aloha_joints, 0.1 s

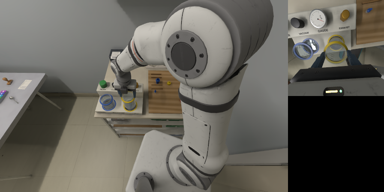R joints -59 19 117 0 45 44, 288 387 173, 0 -1 -100, 27 -96 1, 71. Torso joints 530. Base. Head 20 57. Camera -11 174 717, 51 19 -84, 35 -94 0
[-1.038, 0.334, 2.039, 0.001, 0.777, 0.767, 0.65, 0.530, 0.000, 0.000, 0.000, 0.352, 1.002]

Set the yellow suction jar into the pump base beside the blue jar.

[-1.038, 0.340, 2.041, 0.001, 0.769, 0.767, 0.56, 0.530, 0.000, 0.000, 0.000, 0.352, 1.002]
